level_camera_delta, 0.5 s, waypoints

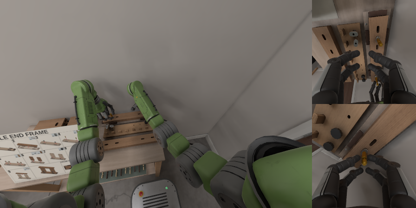R -90 642 509, 12 98 17, -81 0 58, 15, tips 18 -16 145, 18 16 145, -18 11 145, -18 -9 145. L -314 587 406, 21 98 1, -4 0 100, 19, tips 19 18 146, 18 -18 146, -18 -18 146, -18 18 146. Base. Camera 1584, 0 75 66, 100 0 0

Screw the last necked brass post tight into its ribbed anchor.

R482500501501371500505t500497501i500503501m500508501r500491502 L500500500i500500500m500500500r500500500 B500500500
